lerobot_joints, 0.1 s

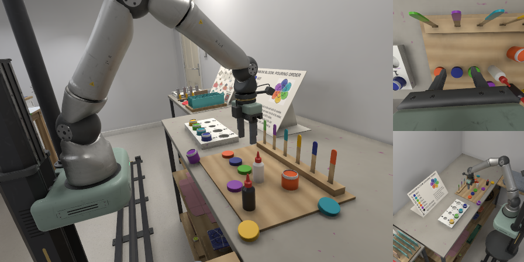R joints 32 33 33 103 -22 51 7, 544 -63 99, 0 0 -100, 7 -100 0, 60. Torso joints 493. Base. Camera 208 -686 383, 24 91 -33, 95 -29 -11
{"j1.pos": 32.3, "j2.pos": 33.0, "j3.pos": 33.0, "j4.pos": 103.3, "j5.pos": -22.3, "j6.pos": 50.5, "j7.pos": 7.1, "grip.pos": 54, "t1.pos": 492.8, "forward.pos": 0.0, "left.pos": 0.0, "turn_left.pos": 0.0}

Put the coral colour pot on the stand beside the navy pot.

{"j1.pos": 36.2, "j2.pos": 34.9, "j3.pos": 31.7, "j4.pos": 99.7, "j5.pos": -22.4, "j6.pos": 51.9, "j7.pos": 1.2, "grip.pos": 54, "t1.pos": 492.8, "forward.pos": 0.0, "left.pos": 0.1, "turn_left.pos": 0.0}
